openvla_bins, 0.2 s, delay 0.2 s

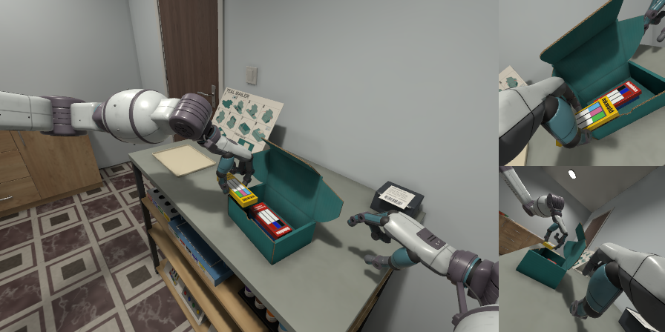R 272 178 556, -38 36 85, -34 -91 23, 45, tips 21 13 153, 21 103 155, 9 54 93. L -42 57 703, -5 87 48, -82 24 -52, 27, tips 22 -26 153, 22 -91 155, 9 -55 79. Base. Camera 509, 5 -87 -48

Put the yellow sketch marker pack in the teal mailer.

128 128 128 128 128 128 97 128 128 128 128 128 128 128 128 128 141 134 120 128 128 128 24 128 128 128 128 128 128 128 128 128 128 128 128
